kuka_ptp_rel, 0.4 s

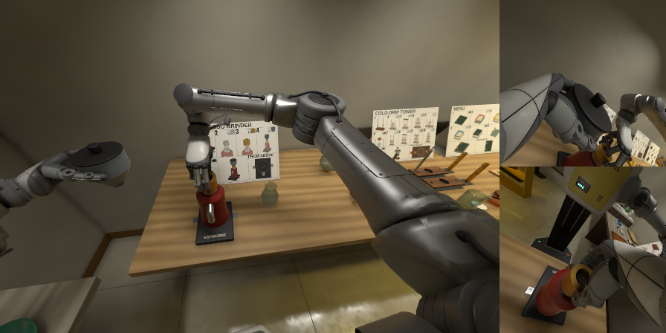R joints 93 27 -71 78 132 -97 -94, 563 34 222, -1 0 -100, -97 24 0, 54, tips 13 15 134, 26 85 135, 7 86 135, -11 44 70. L joints 7 88 -20 127 32 5 133, 563 280 338, 15 -98 -15, -99 -15 0, 98, tips 9 6 133, 26 -109 135, 7 -107 135, -11 -107 132. Torso joints 659. Base. Head -13 39. Camera 139 -16 608, 75 -17 -63, -22 -98 0

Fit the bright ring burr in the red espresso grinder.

R: PTP_REL {A1 -1.09, A2 4.84, A3 -0.17, A4 5.89, A5 -0.28, A6 10.47, A7 13.22}
R: GRIP(37.0)
R: SET_thumb({thumb_x 1.5, thumb_y 19.0, thumb_z -8.0})
R: SET_index({index_x -1.0, index_y -10.7, index_z -3.0})
R: SET_middle({middle_x -1.1, middle_y -9.8, middle_z -3.2})
R: SET_ring({ring_x 0.0, ring_y 0.1, ring_z -2.3})
L: PTP_REL {A1 -0.02, A2 -0.03, A3 0.10, A4 0.13, A5 -0.03, A6 -0.18, A7 0.01}
L: GRIP(82.8)
L: SET_thumb({thumb_x -1.0, thumb_y 0.0, thumb_z 0.0})
